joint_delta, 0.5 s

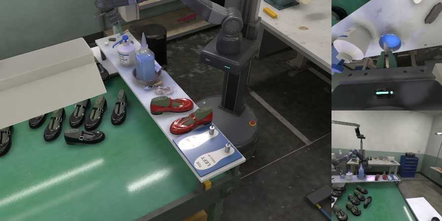R joints 57 66 34 6 103 -14, 365 -557 121, -13 38 -92, -70 -69 -19, 9. Torso joints 497. Base. Camera 1737 716 1243, -59 -42 -69, -57 82 -1

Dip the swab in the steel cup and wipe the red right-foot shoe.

R501542472494582730491 B500500500
